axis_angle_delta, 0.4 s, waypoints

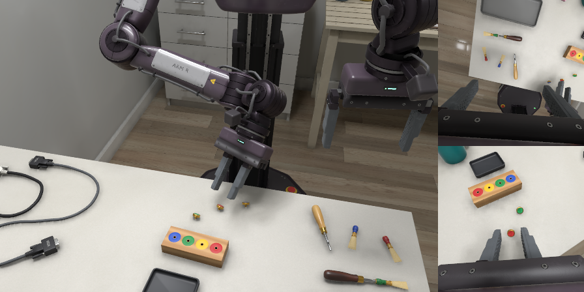R 495 -75 48, 53 -38 -76, -58 -81 0, 33. L 578 148 254, 0 0 -100, 0 -100 0, 110. Camera 1053 -55 610, -78 -5 -62, -6 100 0

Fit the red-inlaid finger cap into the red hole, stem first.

right position: 1.1 -0.6 -3.0; rotation: 0.54 0.37 -0.76 0.5
left position: 0.0 0.0 0.0; rotation: 0.34 -0.91 0.24 0.1
